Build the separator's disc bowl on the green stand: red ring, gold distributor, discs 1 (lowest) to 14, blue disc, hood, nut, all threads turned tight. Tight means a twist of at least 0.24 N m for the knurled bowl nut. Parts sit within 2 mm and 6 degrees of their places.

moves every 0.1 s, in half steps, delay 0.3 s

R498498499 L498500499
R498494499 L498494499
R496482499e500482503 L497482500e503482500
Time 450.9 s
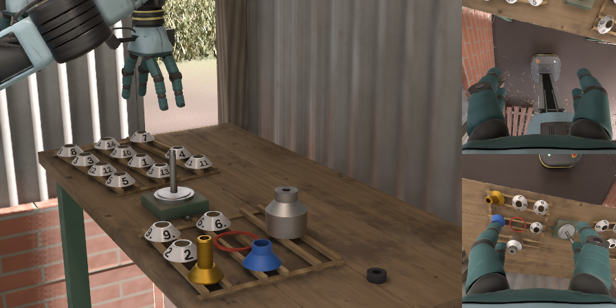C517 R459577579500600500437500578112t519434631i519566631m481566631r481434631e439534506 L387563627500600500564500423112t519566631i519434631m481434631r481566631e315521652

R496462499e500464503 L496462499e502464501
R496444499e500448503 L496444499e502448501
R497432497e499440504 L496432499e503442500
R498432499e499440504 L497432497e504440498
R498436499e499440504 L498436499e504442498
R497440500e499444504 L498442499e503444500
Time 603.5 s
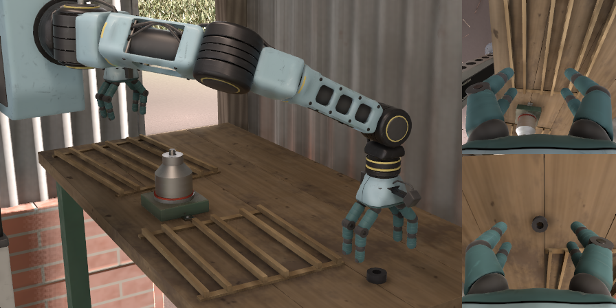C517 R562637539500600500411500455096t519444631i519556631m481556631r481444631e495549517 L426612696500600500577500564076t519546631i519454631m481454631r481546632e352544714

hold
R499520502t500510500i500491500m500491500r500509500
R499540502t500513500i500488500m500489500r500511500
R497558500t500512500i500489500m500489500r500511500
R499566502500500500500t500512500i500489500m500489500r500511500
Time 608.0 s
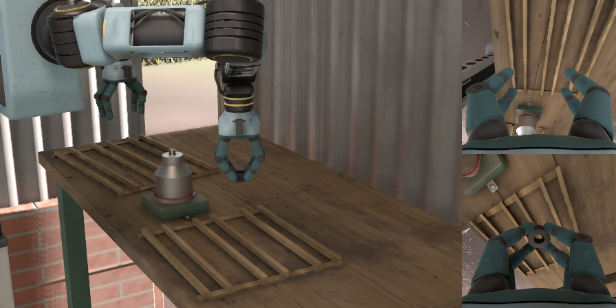C517 R499621598501600499600499510012t519486630i519515630m481515630r481486630e498540524 L425612697500600500577500564076t519546631i519454631m481454631r481546632e351544714

R393464596502358501500
R393470596500358503500
R398480589500368503500
R411492577500386503500
R434500555502416501500
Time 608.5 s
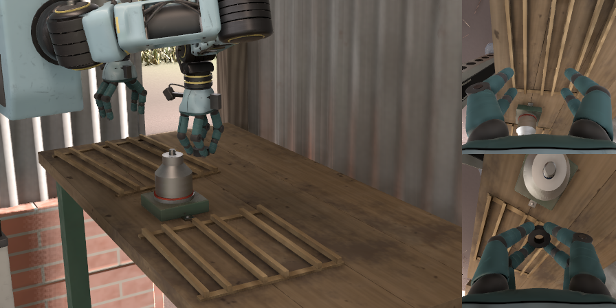C517 R478613617501600499546500589012t519486630i519515630m481515630r481486630e502535546 L425612697500600500577500564076t519546631i519454631m481454631r481546632e351544714

R462502531502450501500
hold
Rt500501499i500495498m500495498r500504498
hold
hold
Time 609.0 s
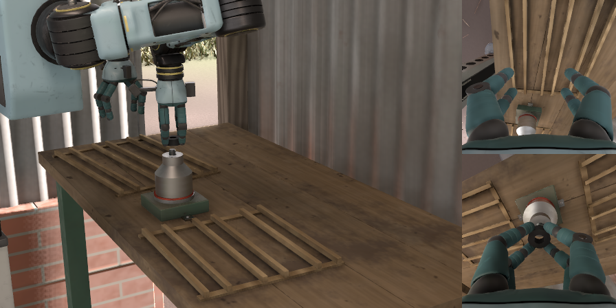C517 R463612630501600499482501598012t519486630i519515630m481515630r481486630e499536566 L425612697500600500577500564076t519546631i519454631m481454631r481546632e351544714

Ri500496499m500496499
hold
hold
hold
R499498494
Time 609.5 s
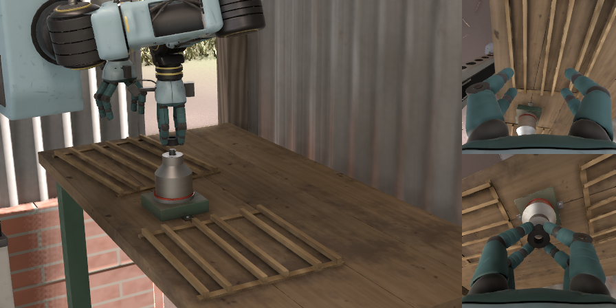C517 R463612630500600500481501598013t519485630i519514630m481515630r481485630e499536567 L425612697500600500577500564076t519546631i519454631m481454631r481546632e351544714

R502500494
Rr500505499
R501500496t499502500
hold
hold
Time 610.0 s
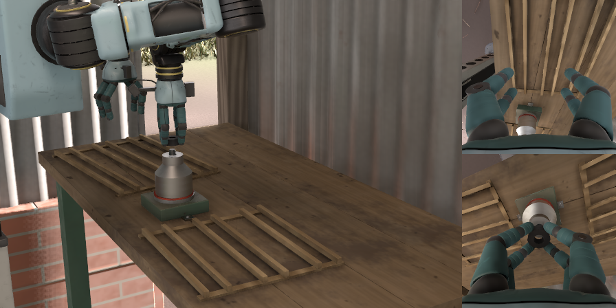C517 R463612630500600500481500598014t519485630i519515630m481515630r481485630e499536566 L425612697500600500577500564076t519546631i519454631m481454631r481546632e351544714

hold
R497504497503500500500m500495498
R497508497504500501500
R497510497
R500512497
R500512497
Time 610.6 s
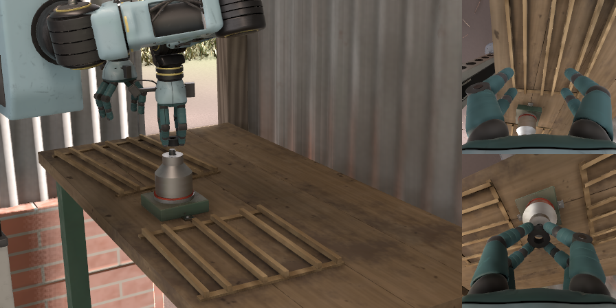C517 R463612630500600500481500598014t518485630i519515630m481515630r481485630e499536566 L425612697500600500577500564076t519546631i519454631m481454631r481546632e351544714

R500514497
R500514497
R498512496
R498512496t500503499i500494498r500505498
R501498496t500504499i500492497m500493498r500506498
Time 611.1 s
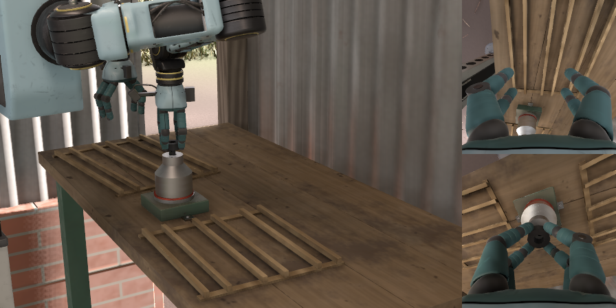C517 R463615630500600501481499598014t518485630i519514630m481515630r481485630e500537566 L425612697500600500577500564076t519546631i519454631m481454631r481546632e351544714

hold
hold
hold
hold
hold
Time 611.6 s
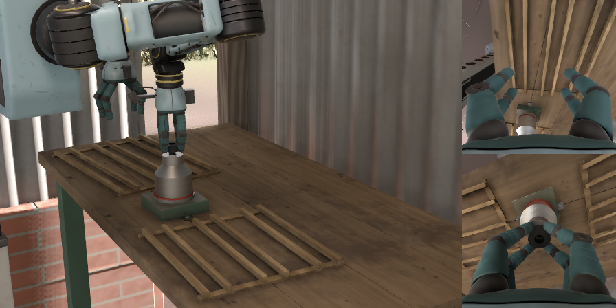C517 R463616630500600501481499598013t519485630i519515630m481515630r481486630e500538566 L425612697500600500577500564076t519546631i519454631m481454631r481546632e351544714

R501498496500550500500t500505498i500490496m500491496r500508497
R501498496502598501500t500506497i500488495m500489495r500510496
R501498496500638503500
R501498496500652503500t500506498
R501498496500658503500e499498502
R501498496499660502500
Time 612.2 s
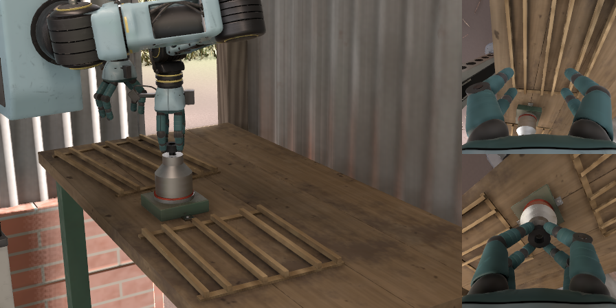C517 R463616630500600502511498599013t519486630i519515630m481514630r481487630e500538566 L425612697500600500577500564076t519546631i519454631m481454631r481546632e351544714

R501498496499660502500
R501498496500662503500
R501498496500662503500
R501498496502662501500
R500498497499660502500
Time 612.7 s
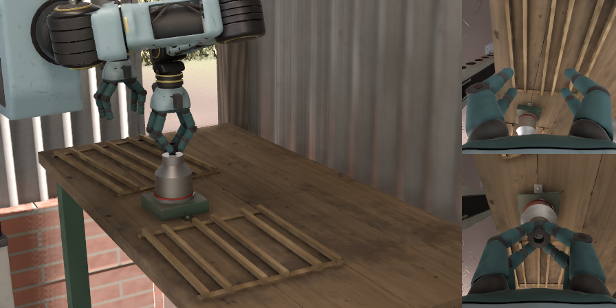C517 R463616630500600501593500536013t519485630i519514630m481514629r481487630e500539566 L425612697500600500577500564076t519546631i519454631m481454631r481546632e351544714

R500498497499660502500e499500504
R500498497499660502500
R501498496499660502500
R501498496499660502500m499491497
R501498496499660502500
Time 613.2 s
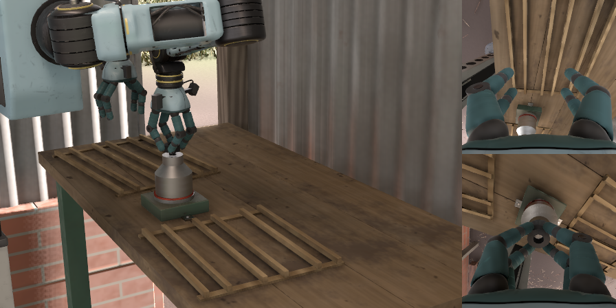C517 R463616630499600501573501432012t519485630i519514630m481513629r481486630e500540565 L425612697500600500577500564076t519546631i519454631m481454631r481546632e351544714

R501498496499660502500e499502502
R501498496499660502500
R501498496499660502500
R501498496499660502500
R501498496500660503500
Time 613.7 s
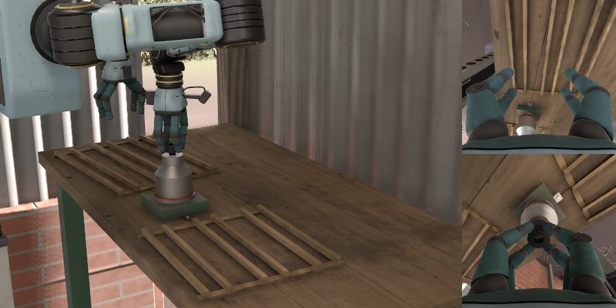C517 R463616630499600501471501404012t519485630i519513630m481514630r481486630e500541565 L425612697500600500577500564076t519546631i519454631m481454631r481546632e352544714

R501498496500658503500
R501498496500658503500
R501498496499652502500e501506498
R501498496499620502500
R501498496500580500500
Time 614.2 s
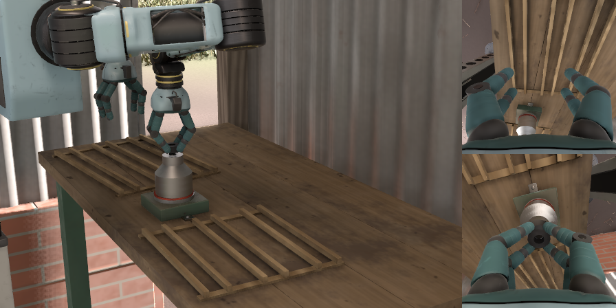C517 R463616630499600502401500483012t519486630i519514630m481514630r481486630e500542565 L425612697500600500577500564076t519546631i519454631m481454631r481546632e351545714

R499498494500542500500
hold
Rm499489496
hold
hold
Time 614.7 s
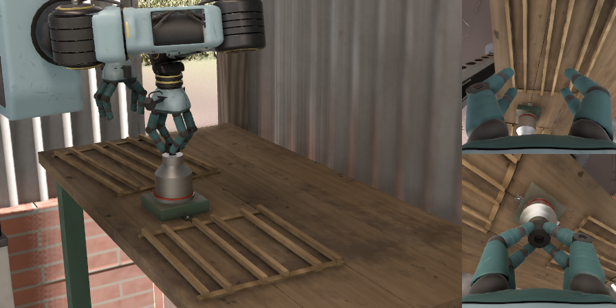C517 R463616630500600502412499548012t519486630i519514630m481514630r481487630e500543565 L425612697500600500577500564076t519546631i519454631m481454631r481546632e351544714

R498498496
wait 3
R501498496500496500500t500505498i499490496m499491496r499508497
R501498496500492500500t500502500i500496499m500496499r500503499
R501498496500478500500t500499500i500501500m500501500r500499500
R499498494500460500500t500497500i500502500m500503500r500497500
R499500494501422498500t500495500i500503500m500504500r500496500
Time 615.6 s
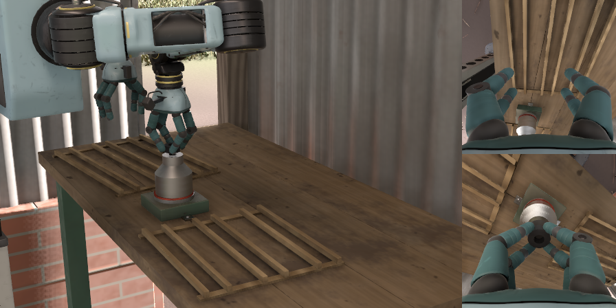C517 R463616630500600502413499549012t519486630i519514630m481514630r481487630e500543565 L425612697500600500577500564076t519546631i519454631m481454631r481546632e351544714

R498500496501386498500t500496500
R498500496501360498500i500501499m500502500
R498498496501350498500
R500498497501346498500e499490502
R500498497500344497500
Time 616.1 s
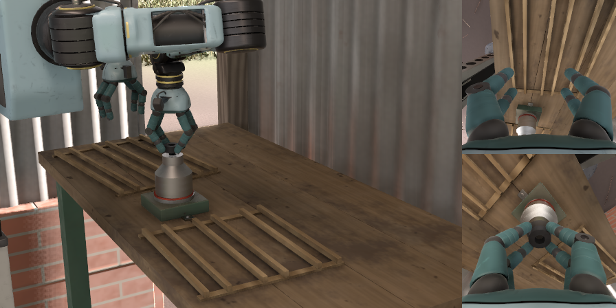C517 R463616630500600502401500514021t519481630i519518630m481518630r481482630e500543565 L425612697500600500577500564076t519546631i519454631m481454631r481546632e351544714

R500498497501342496500
R498498499503342497500
R500498497501342498500e500492500
R500500497501342498500i500501501m500501500r500499500
R500500497501342498500t500499500
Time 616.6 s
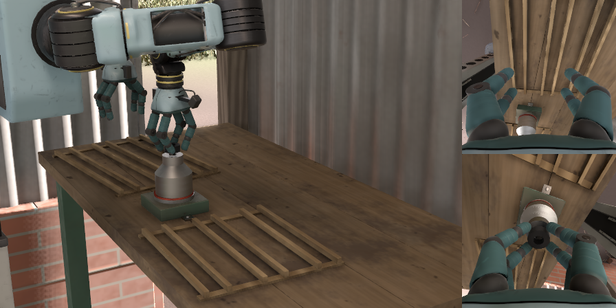C517 R463616630500600501440501420022t519481630i519519630m481519630r481481630e500542565 L425612697500600500577500564076t519546631i519454631m481454631r481546632e351545714

R500500497503342497500
R500500497503344497500i500501500m500501500r500499500e500492500
R498498496501344496500i500501500m500501500
R498498496500344497500t500499501i500502501r500498501
R500498497500342497500m500501501
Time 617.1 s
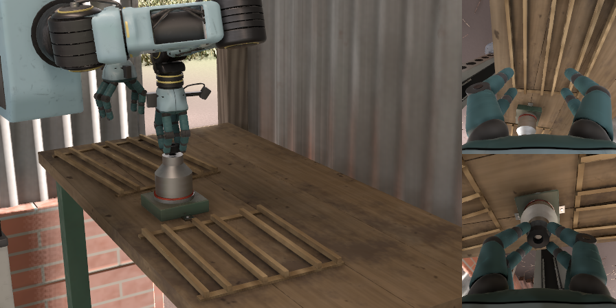C517 R463616630499600502544502410024t519480630i519520630m481520630r481480630e500541565 L425612697500600500577500564076t519546631i519454631m481454631r481546632e351545714

R500500497501342498500t500499501
R500500497501342498500
R500500497501344498500m500501500e500494500
R500498497501344498500
R500498497501344498500
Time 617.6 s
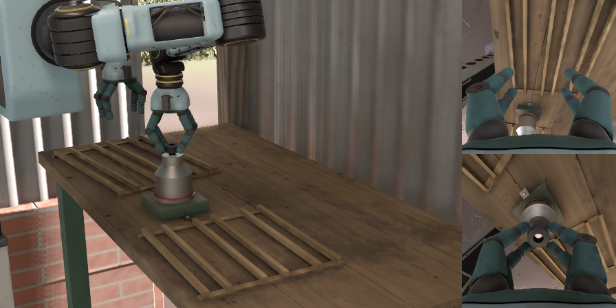C517 R463616630500600501600500498027t519479631i519522631m481521631r481478631e500540566 L425612697500600500577500564076t519546631i519454631m481454631r481546632e351545714

R500498497501342498500
R500500497500342497500
R500500497500350497500
R498500499501392498500
R498498499501438498500
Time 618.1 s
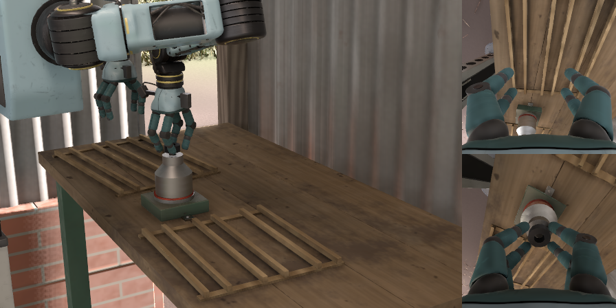C517 R463616630499600502547499588027t519478631i519522631m481522631r481478631e500539565 L425612697500600500577500564076t519546631i519454631m481454631r481546632e351544714

hold
hold
hold
hold
hold
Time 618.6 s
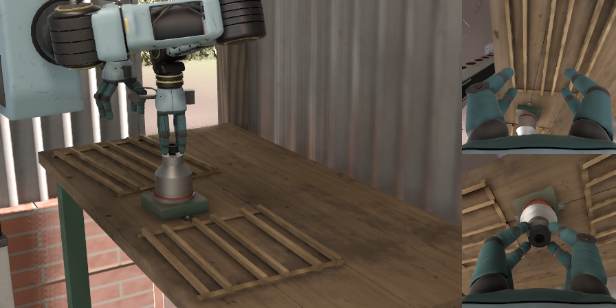C517 R463616630500600502480498598027t519478631i519522631m481522631r481478631e500539566 L425612697500600500577500564076t519546631i519454631m481454631r481546632e351544714

Rt500506500i500494500m500495500r500505500
R498500496
Rt500506500i500494500m500495500r500505500
Rt500504500i500495500m500495500r500505500
Rt500502499i500497499m500498499r500502499
Rt500504498i500492497m500494498r500506498
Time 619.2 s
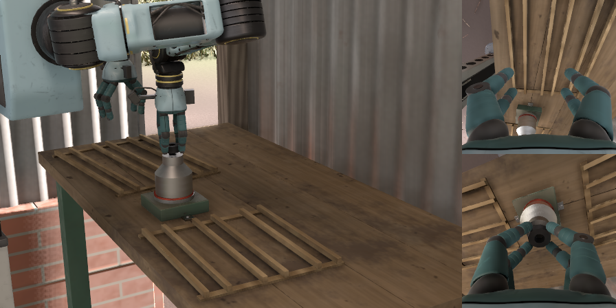C517 R463616630500600502479498598018t519483631i519518631m481519631r481482631e500539566 L425612697500600500577500564076t519546631i519454631m481454631r481546632e351544714

Rt500506497i500488495m500490496r500510496
hold
R501498496500526500500e499494502
R501498496499574502500i500490496m500492497r500508497
R501498496500618503500
R500498497500644503500t499505499i500489496m500491497r500509497
R501498496500656503500t499506498i500487495m500489496r500510496
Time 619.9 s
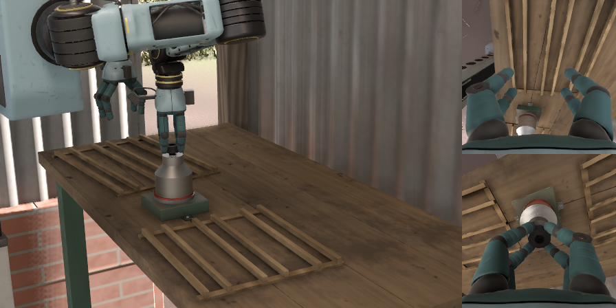C517 R463616630500600502486498599012t519487630i519515631m481515630r481486630e500539566 L425612697500600500577500564076t519546631i519454631m481454631r481546632e351544714

R501498496500660503500t499507497i500486494m500488495r500511495e499498502
R501498496500660503500t500508497
R501498496499660502500m500489496
R501498496499660502500i500487495
R501498496499660502500
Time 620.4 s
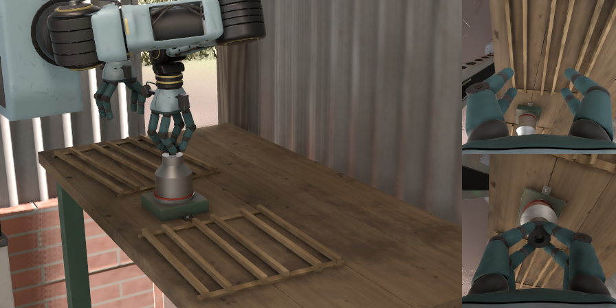C517 R463616630500600502576499565012t519487630i519515631m481514630r481486630e500540566 L425612697500600500577500564076t519546631i519454631m481454631r481546632e351545714

R501498496500660503500
R501498496500660503500
R501498496500660503500e499502502
R501498496499660502500
R500498497499660502500
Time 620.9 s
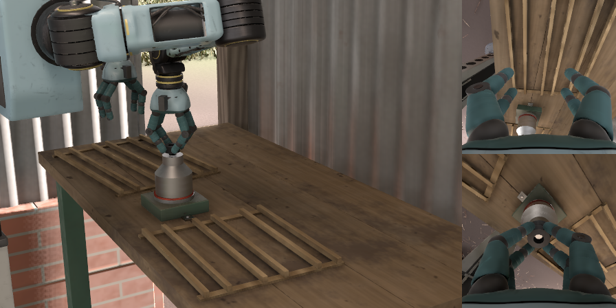C517 R463616630499600501592501461011t519487630i519514630m481513630r481485630e500540566 L425612697500600500577500564076t519546631i519454631m481454631r481546632e351545714

R500498497499660502500
R501498496499662502500
R501498496499660502500
R501498496499660502500
R501498496500660503500e501502496
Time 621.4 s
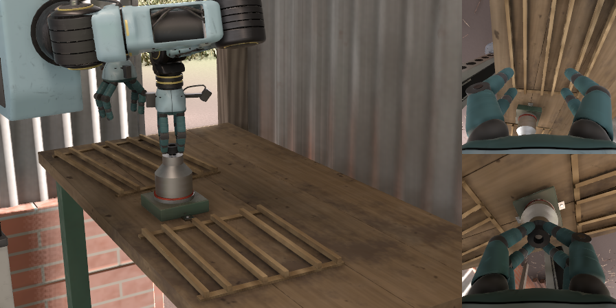C517 R463617630499600502506502400011t519487630i519514630m481513630r481485630e500541565 L425612697500600500577500564076t519546631i519454631m481454631r481546632e351544714

R501498496500660503500 Le502500501
R501498496500660503500
R501498496499660502500r500513495
R501498496499660502500
R501498496499638502500
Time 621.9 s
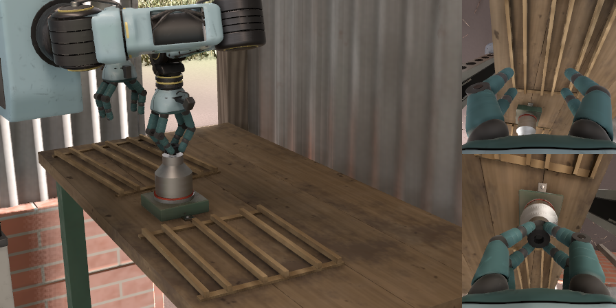C517 R463617630500600502413500451011t519487630i519514630m481514630r481485630e500542565 L425612697500600500577500564076t519546631i519454631m481454631r481546632e351545714

R501498496500602503500
R501498496502562501500
hold
hold
R501498496500504500500
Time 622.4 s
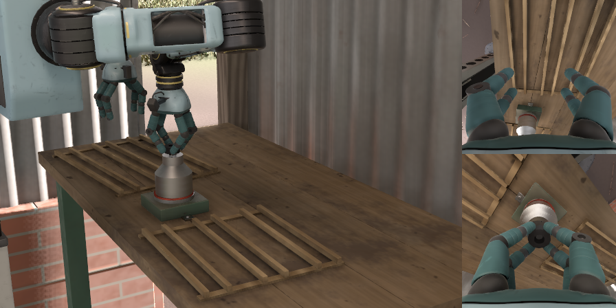C517 R463617630499600501409499541011t519487630i519515631m481514630r481486630e500543565 L425612697500600500577500564076t519546631i519454631m481454631r481546632e351544714

hold
hold
R500498497500496500500t499505498i500490496m500491496r500509497
R500498497500490500500t500502499i500497499m500497499r500503499
R498498496500478500500t500499500i500501500m500501500r500499500
R498498496501460498500t500497500i500503500m500503500r500497500
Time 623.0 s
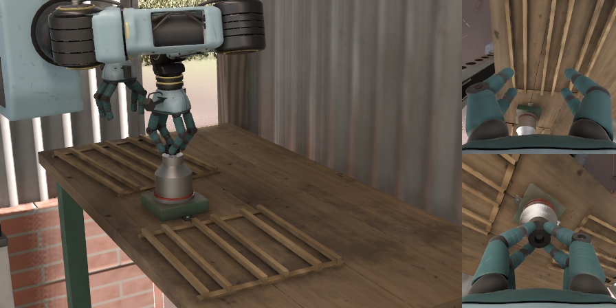C517 R463617630499600502413499550011t519488630i519515631m481514630r481486630e500544564 L425612697500600500577500564076t519546631i519454631m481454631r481546632e351544714

R498498496501422498500t500495500i500504500m500505500r500495500
R498498496501386498500t500492501i500506500m500507500r500493500
R498500496500360497500t499493501m500507500r500494500
R500500497500350497500i500502500m500504500r500497500
R500500497501346496500m500501500e498490506
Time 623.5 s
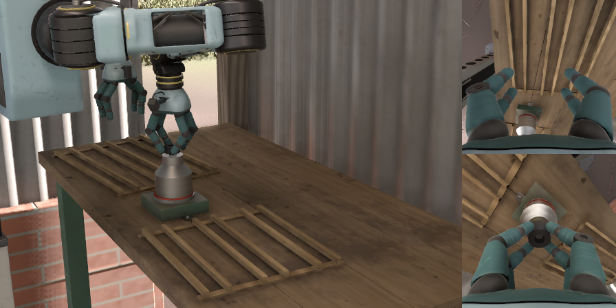C517 R463617630500600502405499531018t519484630i519519631m481517631r481483631e500544565 L425612697500600500577500564076t519546631i519454631m481454631r481546632e351544714

R500498497501344498500m500499500
R500498497501342498500
R500498497501342498500
R500500497501344498500e500492500
R500500497503344497500
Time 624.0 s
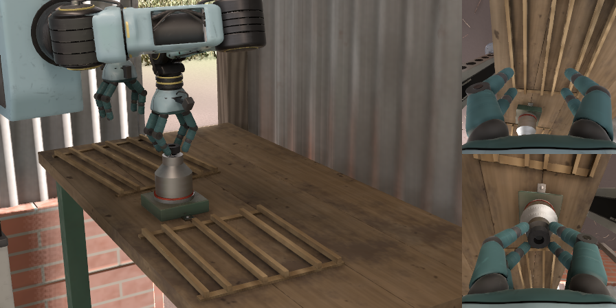C517 R463617630500600501424501435028t518478631i519522631m481523631r481478631e500542565 L425612697500600500577500564076t519546631i519454631m481454631r481546632e351545714

R500500497503344497500
R500498497503342497500
R500498497500342497500
R498498496500342497500e498492506
R500500497500344497500
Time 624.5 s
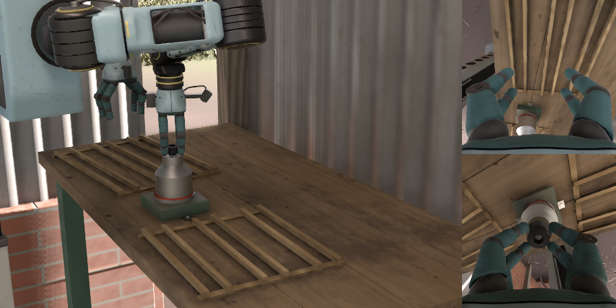C517 R463617630500600502523502403029t518478631i519522631m481522631r481478631e500541565 L425612697500600500577500564076t519546631i519454631m481454631r481546632e351545714

R500500497501344498500
R500500497501344498500
R500498497501342498500
R500498497501342498500e500492500
R500498497501342498500
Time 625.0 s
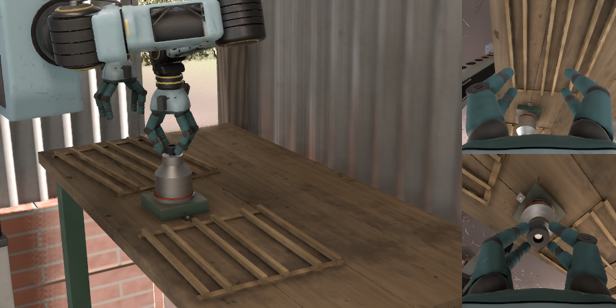C517 R463617630500600501597500476029t518478631i519522631m481522631r481478631e500540566 L425612697500600500577500564076t519546631i519454631m481454631r481546632e351545714

R500500497501344498500
R500500497501344498500
R500500497501344498500
R500500497500350497500
R498500496501392498500
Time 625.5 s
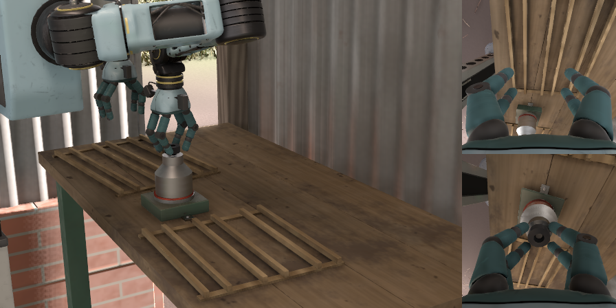C517 R463617630500600502565499576029t518478631i519522631m481522631r481478631e500539566 L425612697500600500577500564076t519546631i519454631m481454631r481546632e351544714

R497498497501438498500
hold
R500498497
hold
hold
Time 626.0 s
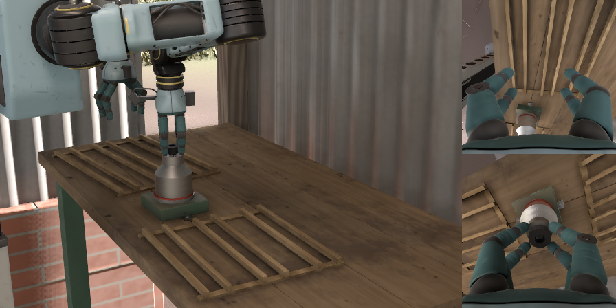C517 R463617630499600502483498599029t518478631i519522631m481522631r481478631e500539566 L425612697500600500577500564076t519546631i519454631m481454631r481546632e351544714

R500500497
Rt500505500i500495500m500491501r500509501
hold
Rt500505500i500495500m500495500r500504500
Rt500505500i500495500r500504500
Rt500502499i500497499m500495498r500504499
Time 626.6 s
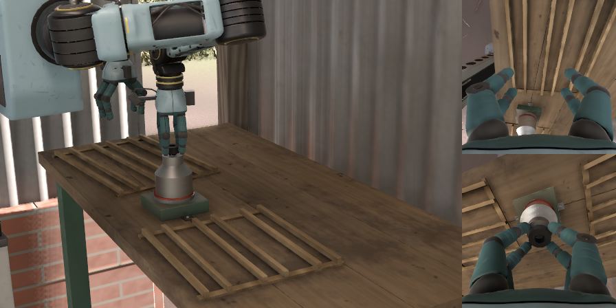C517 R463617630500600502479498598024t518480631i519520631m481519631r481481631e500539566 L425612697500600500577500564076t519546631i519454631m481454631r481546632e351544714

Rt500504498i500492497m500490497r500509497
Rt500506498i500489496m500487496r500511496
hold
R498498496500526500500t500505498m500490496e499496502
R498498496499574502500t500505498m500490496
R498498496499618502500i500490496r500509496
R500498497499644502500t500505498i500489496m500489496r500510496
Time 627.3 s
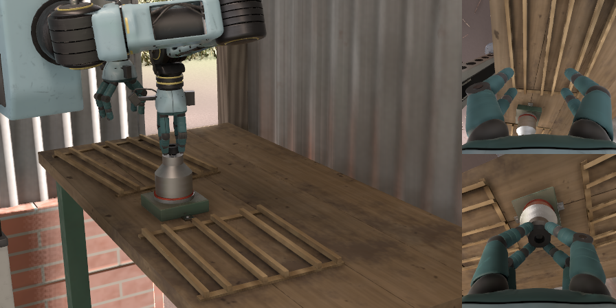C517 R463617630500600502479498598016t519484631i519516631m481513631r481487631e500539566 L425612697500600500577500564076t519546631i519454631m481454631r481546632e351544714

R500498497500654503500t500506498i500488495m500487495r500511495e500500500
R500498497500658503500t500507497i500487495m500486494r500512495
R500498497500660503500
R500498497500660503500
R500498497499660502500m500488495r500513494
